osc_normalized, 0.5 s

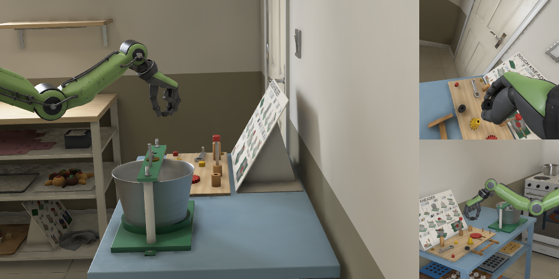R 714 -25 200, 1 0 -100, 95 31 1, 22, tips 15 28 124, 24 65 126, 7 66 125, -10 42 56. Base. Camera 240 -1860 571, 31 92 -24, 94 -33 -3

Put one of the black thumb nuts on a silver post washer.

[-0.097, -0.683, 0.158, 0.000, 0.003, -0.416, 0.85, 0.000, 0.000, 0.000, 0.000, 0.000, 0.000, 0.000, 0.000, 0.000, 0.000, 0.000, 0.000, 0.000, 0.000, 0.000]
